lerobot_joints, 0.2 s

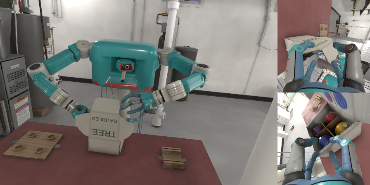R joints 49 49 -61 96 -71 41 -57, 458 -81 86, 5 82 -57, -3 -57 -82, 45, tips 0 -29 123, 29 0 123, 0 30 123, -30 0 123. L joints 74 47 -69 73 -39 52 -23, 564 79 235, 3 -87 -49, 75 -30 59, 66, tips 0 39 123, 39 0 123, 0 -40 123, -40 0 123. Torso joints 459. Base. Camera 1201 130 564, -93 -1 -36, -5 99 9
{"right_j1.pos": 48.9, "right_j2.pos": 49.0, "right_j3.pos": -61.0, "right_j4.pos": 95.9, "right_j5.pos": -70.6, "right_j6.pos": 40.9, "right_j7.pos": -56.6, "right_grip.pos": 36, "right_thumb_x.pos": 0.0, "right_thumb_y.pos": -29.3, "right_thumb_z.pos": 123.1, "right_index_x.pos": 29.3, "right_index_y.pos": 0.0, "right_index_z.pos": 123.3, "right_middle_x.pos": 0.0, "right_middle_y.pos": 29.5, "right_middle_z.pos": 123.0, "right_ring_x.pos": -29.6, "right_ring_y.pos": 0.0, "right_ring_z.pos": 123.0, "left_j1.pos": 74.0, "left_j2.pos": 47.4, "left_j3.pos": -68.6, "left_j4.pos": 73.1, "left_j5.pos": -39.3, "left_j6.pos": 52.4, "left_j7.pos": -22.7, "left_grip.pos": 52, "left_thumb_x.pos": 0.0, "left_thumb_y.pos": 39.5, "left_thumb_z.pos": 123.1, "left_index_x.pos": 39.4, "left_index_y.pos": 0.0, "left_index_z.pos": 123.1, "left_middle_x.pos": 0.0, "left_middle_y.pos": -39.8, "left_middle_z.pos": 123.2, "left_ring_x.pos": -40.0, "left_ring_y.pos": 0.0, "left_ring_z.pos": 122.8, "t1.pos": 459.5, "forward.pos": 0.0, "left.pos": 0.0, "turn_left.pos": 0.0}

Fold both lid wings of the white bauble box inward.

{"right_j1.pos": 48.6, "right_j2.pos": 48.5, "right_j3.pos": -61.6, "right_j4.pos": 94.9, "right_j5.pos": -71.0, "right_j6.pos": 41.1, "right_j7.pos": -56.7, "right_grip.pos": 36, "right_thumb_x.pos": 0.0, "right_thumb_y.pos": -29.4, "right_thumb_z.pos": 123.0, "right_index_x.pos": 38.6, "right_index_y.pos": 0.0, "right_index_z.pos": 125.7, "right_middle_x.pos": 0.0, "right_middle_y.pos": 29.6, "right_middle_z.pos": 122.9, "right_ring_x.pos": -36.2, "right_ring_y.pos": 0.0, "right_ring_z.pos": 124.9, "left_j1.pos": 73.8, "left_j2.pos": 47.4, "left_j3.pos": -68.4, "left_j4.pos": 72.2, "left_j5.pos": -39.0, "left_j6.pos": 53.4, "left_j7.pos": -23.3, "left_grip.pos": 52, "left_thumb_x.pos": 0.0, "left_thumb_y.pos": 39.4, "left_thumb_z.pos": 123.0, "left_index_x.pos": 39.4, "left_index_y.pos": 0.0, "left_index_z.pos": 123.1, "left_middle_x.pos": 0.0, "left_middle_y.pos": -39.3, "left_middle_z.pos": 123.1, "left_ring_x.pos": -39.7, "left_ring_y.pos": 0.0, "left_ring_z.pos": 122.7, "t1.pos": 459.0, "forward.pos": 0.0, "left.pos": 0.0, "turn_left.pos": 0.0}
